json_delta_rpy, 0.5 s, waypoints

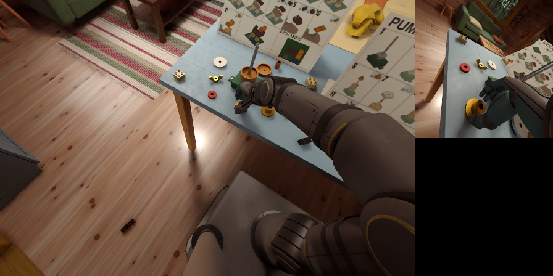R 342 301 808, -3 3 -100, 70 71 0, 38, tips 13 14 104, 20 64 105, 6 65 105. Base. Head 35 66. Camera -12 193 1314, 33 23 -91, 57 -82 0

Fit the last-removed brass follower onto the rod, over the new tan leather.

{"arm": {"position": {"x": 3.9, "y": -1.7, "z": 0.3}, "rotation": {"roll": 10.8, "pitch": 10.8, "yaw": 5.5}, "thumb": {"thumb_x": 0.3, "thumb_y": -0.7, "thumb_z": 0.0}, "index": {"index_x": -0.1, "index_y": -0.7, "index_z": -0.2}, "middle": {"middle_x": 0.0, "middle_y": 0.4, "middle_z": -0.1}}, "base": {"forward": -0.1, "left": -0.1, "turn_left": 0.0}}
